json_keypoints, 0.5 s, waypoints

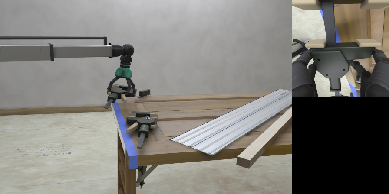R 554 848 865, -7 -16 -98, 87 48 -14, 126, tips 19 -70 146, 18 79 142, -18 26 147, -18 -66 147. Camera 1513 -360 1254, -53 81 -26, 84 55 2
{"arm": {"points": [563.1, 868.1, 983.5, 491.1, 813.3, 876.1, 617.5, 883.5, 854.9], "thumb": [19.0, -70.4, 145.7], "index": [18.4, 78.9, 142.0], "middle": [-18.4, 25.9, 147.2], "ring": [-18.4, -66.5, 147.5]}}

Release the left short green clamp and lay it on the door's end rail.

{"arm": {"points": [587.9, 907.6, 984.0, 519.0, 855.6, 875.7, 638.7, 922.3, 856.0], "thumb": [19.4, -38.6, 150.6], "index": [16.4, 41.8, 150.0], "middle": [-19.4, -16.2, 128.2], "ring": [-19.4, -26.5, 150.4]}}
